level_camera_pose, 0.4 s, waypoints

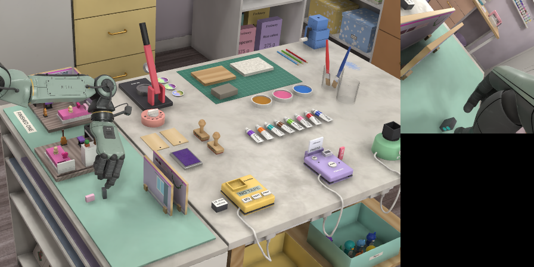R -216 1117 1525, -23 96 -18, 47 -5 -88, 16, tips 19 31 149, 21 81 150, 8 52 89, -13 49 79. Camera 1951, 3 53 85, 100 -5 0
R446779631477596482547495412016t500500500i500500500m500500500r500500500

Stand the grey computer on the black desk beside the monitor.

R446782631477597488529496404016
